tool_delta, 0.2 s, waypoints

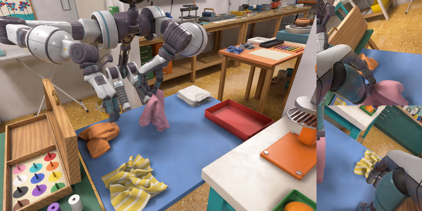R -213 428 665, -1 100 1, 56 1 -83, 50, tips 21 23 153, 29 93 155, 6 94 154. L -42 383 758, 4 100 -5, 99 -4 -11, 0, tips 23 -54 151, 33 -70 154, 6 -67 153. Base. Camera 585, -2 51 86, 100 5 0

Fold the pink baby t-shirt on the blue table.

R500512501500500500499t500500500i501500500m500500500 L491508501500500500500t503473487i496522490m501508496 B489500500
